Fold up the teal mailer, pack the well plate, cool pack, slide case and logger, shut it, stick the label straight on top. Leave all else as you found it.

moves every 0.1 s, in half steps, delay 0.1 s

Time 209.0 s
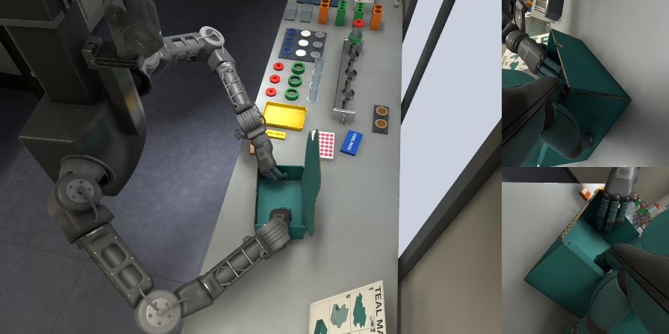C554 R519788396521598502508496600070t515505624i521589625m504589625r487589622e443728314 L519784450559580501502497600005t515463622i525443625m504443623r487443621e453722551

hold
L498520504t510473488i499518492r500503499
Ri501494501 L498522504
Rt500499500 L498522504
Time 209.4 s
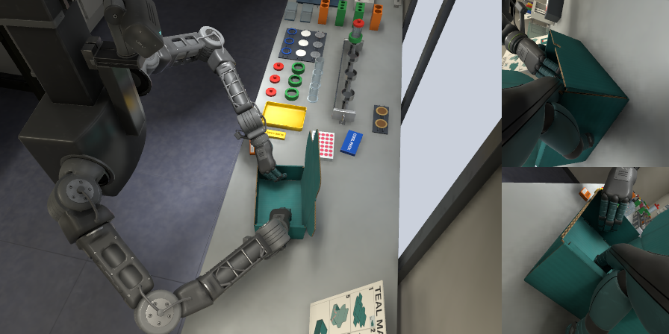C554 R519788396521598502508496600070t515505624i521589625m504589625r487589622e443728314 L519785450559581500503497600004t514463622i518444623m504444622r488444620e453722551

L500520504t511473487i503515494m501505498r501503499
Lt505471486m501503499
Rt499500500
hold
Ri500495500
hold
L501524503
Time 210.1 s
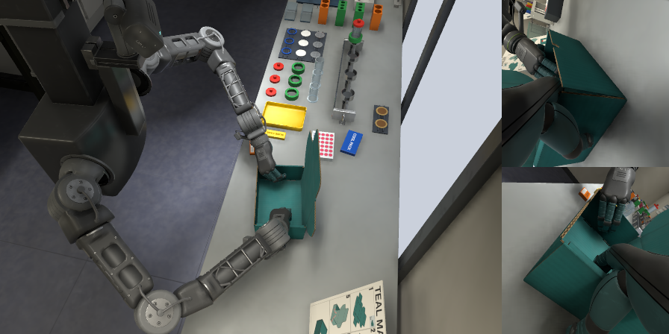C554 R519788396521598503508496600070t514504624i521589625m504589625r487589622e443728314 L519785450559581500503497600003t513463622i518445624m505444622r488444620e453722551

L501528503
Rt500501501 L500532504
L500536504
Rt501501501 L500538504
Rt501501500i501496501 L500542504
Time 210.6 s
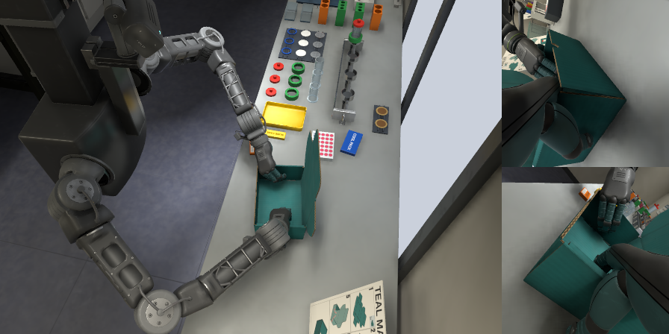C554 R519788396521598503508496600070t514504625i521589625m504589625r487589622e443728314 L519786450559581500503498600003t512463622i518445623m505444622r488444620e453722551

hold
hold
hold
R491478491493498501500t500498500i500493500m500494500r500495500
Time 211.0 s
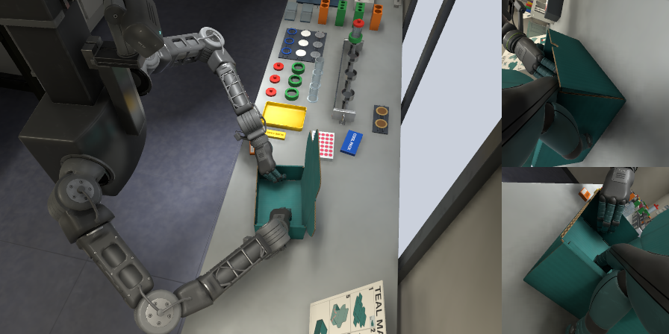C554 R519788396521598503508495600069t515504625i521589626m504589625r487589622e443728314 L519786450559581501502497600003t512463622i518445623m505444622r488444620e453723551

R490438488493494501500i500488500m500488501r500489500
R497406494495494502500m500488500r500489500
R499402502495494504500t500508500i500499500m500499500r500495500 L500540504
R505408521499496506500t501526498i499492499m500498499r500497500e533462510
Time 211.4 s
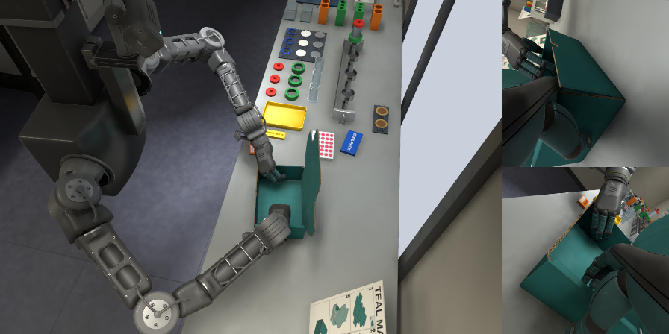C554 R518777395520598501505498600061t515503625i521578626m504579626r487580622e444724312 L519786450559581501502497600003t512463622i518445623m505444622r488444620e453723551

R509422543500500509500t500507500i500497500m500498500r500497500
R513450570500500509500m500498500
R515476593499500506500t500511498i500492499m500493499
R515492607499500506500t500503500i500501500m500499500
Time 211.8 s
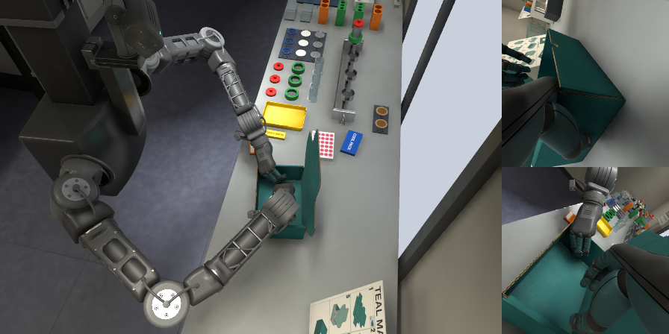C554 R520761404515599501503498600046t515515625i521574626m504577625r487576622e452718317 L519786450559581501502497600003t512463622i518445623m505444622r488444620e453723551

R514496608500500504500
R511502605501500503500e544496581
R509508597501500503500t500498500
R508516581
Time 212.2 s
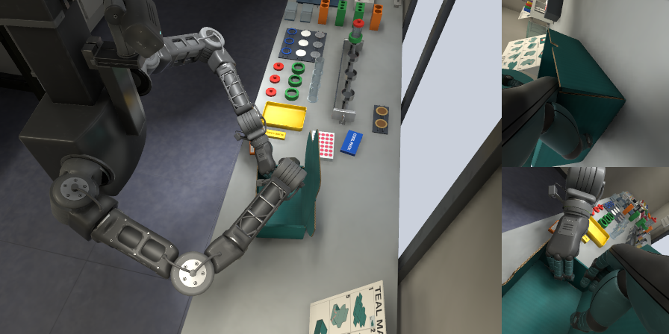C554 R524760428511599501503499600041t515519625i521575626m504575625r487576622e464718335 L519786450559581501502497600003t512463622i518445623m505444622r488444620e453723551

R504526563
R500520534
hold
hold
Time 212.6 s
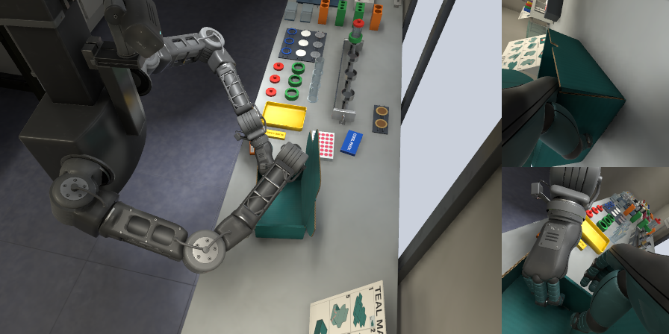C554 R526763442510600501503498600042t515519624i521575626m504576625r487576622e468719347 L519786450559581501502497600003t512463622i518445623m505444622r488444620e453723551

R498502495
hold
hold
R498502495
R497502494
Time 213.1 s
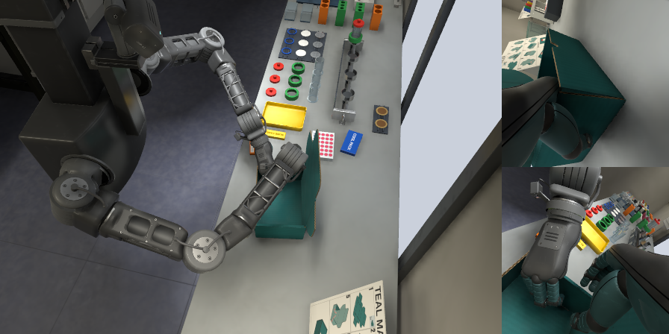C554 R526763442510599502503498600042t515518624i521575626m504576625r487576622e468720347 L519786450559581501502497600003t512463622i518445623m505444622r488444620e453723551

hold
hold
hold
R498510499
R497518501
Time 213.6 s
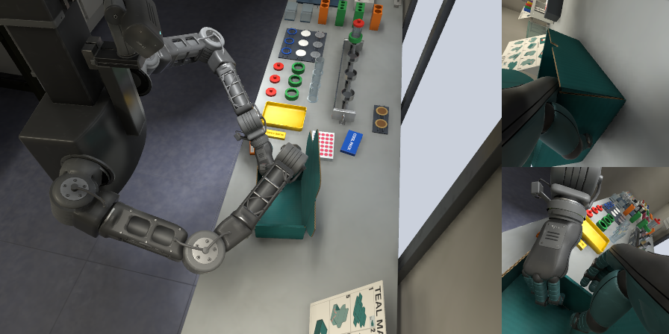C554 R526764441510599502503498600042t515518624i521575626m504576625r487576622e467720347 L519786450559581501502497600003t512463622i518445623m505444622r488444620e453723551

R497522501
R498518499
R497516496
R497516494
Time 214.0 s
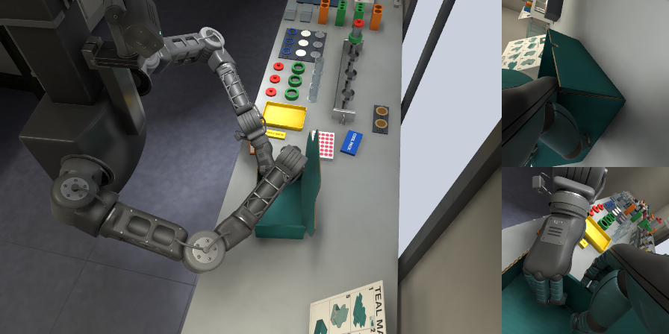C554 R526767442510599502503497600042t515518624i521575625m504576625r487576622e467721348 L519786450559581501502497600003t512463622i518445623m505444622r488444620e453723551

R497520494
R497522494
R497526492
R496528491
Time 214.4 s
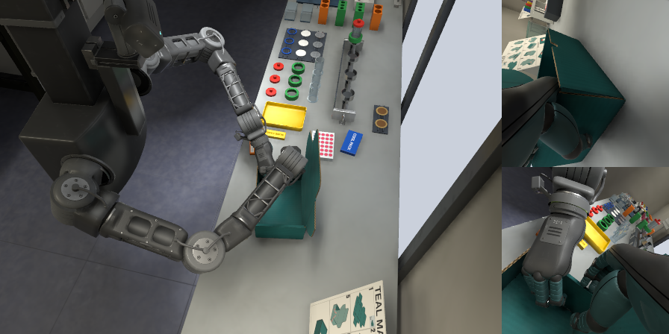C554 R526767443510599504503496600042t515518624i521575625m504576625r487576622e467722347 L519786450559581501502497600003t512463622i518445623m505444622r488444620e453723551

R496528491
hold
R497528489
Ri500502501
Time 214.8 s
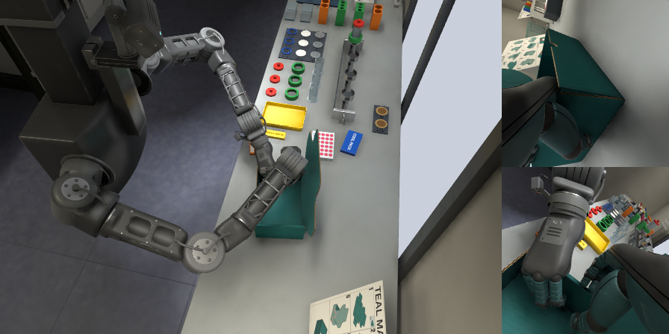C554 R526767443510599504503495600041t515518624i521574625m504576625r487576622e467722347 L519786450559581501502497600004t511463622i518445624m505444622r488444621e453723551

hold
Ri499503502
R495530488
hold
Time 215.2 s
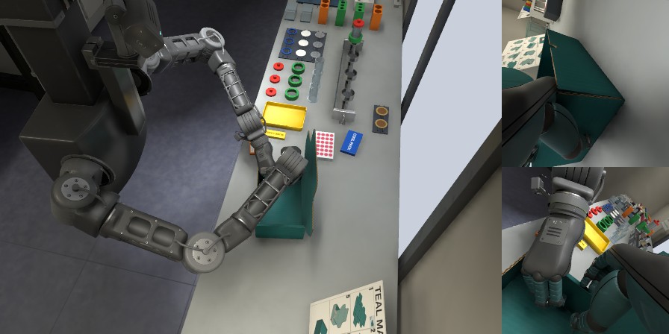C554 R526767443510599505503495600041t515519624i521574625m504576625r487576622e466723347 L519786450559581501502497600004t511463622i518445624m505444622r488444621e453723551

R497534487
R497536487i500503501
R497536485
R497538485i500504501
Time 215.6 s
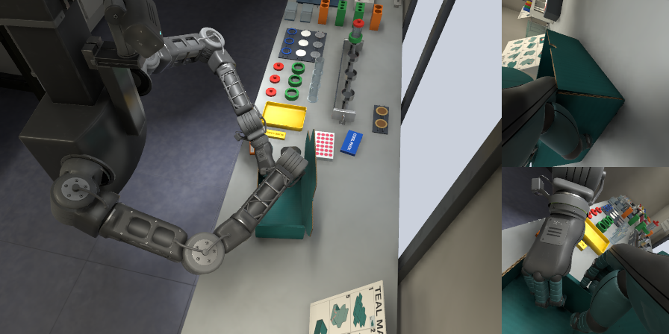C554 R526767442510599505502494600042t515519624i521575625m504576625r487576622e466723347 L519786450559581501502497600004t511463622i518445624m505444622r488444621e453723551

hold
hold
Lt507478490i502512495m500502499r500502500
Lt506483494i502509497m500501500r500501500
Ri499502501 Lt506486495i502507497m500500501
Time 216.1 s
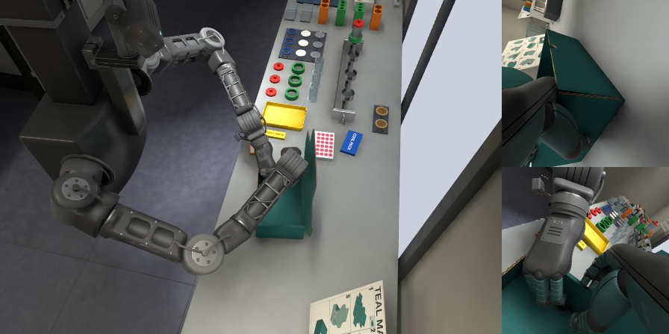C554 R526767442510599506502494600042t515519624i521576625m504576625r487576622e466723347 L519786450559581501502497600004t511463622i518445624m505444622r488444621e453723551

Ri499501501 L498536504t505488497i501506498m500499501
Lt505490497i500504498
Lt505491498i500504499m500499500
Ri500500501 Lt504492498i500503499
